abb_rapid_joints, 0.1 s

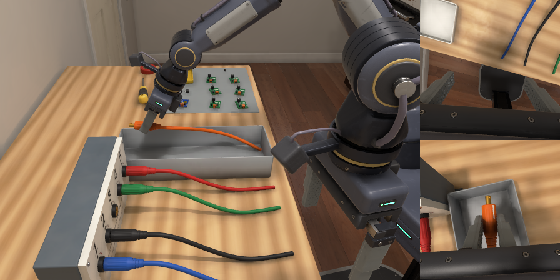R joints -12 45 -34 82 1 25 6, 638 -332 120, 44 -15 -88, -31 -95 0, 21. L joints -23 19 -10 97 -17 70 21, 437 163 246, 0 0 -100, 0 -100 0, 110. Torso joints 513. Camera 660 405 591, -20 -79 -58, -97 23 1
T_ROB_R: MoveAbsJ [-12.3,45.2,-34.1,82.4,1.4,25.4,6.0], vmax, fine, tool0;
T_ROB_R: g_MoveTo 20.7;
T_ROB_L: MoveAbsJ [-23.5,19.3,-9.5,97.4,-17.4,69.5,21.4], vmax, fine, tool0;
T_ROB_L: g_MoveTo 110.0;
Set_torso [512.7];

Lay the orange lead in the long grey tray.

T_ROB_R: MoveAbsJ [-8.7,50.5,-31.8,80.8,2.5,21.1,5.4], vmax, fine, tool0;
T_ROB_R: g_MoveTo 0.0;
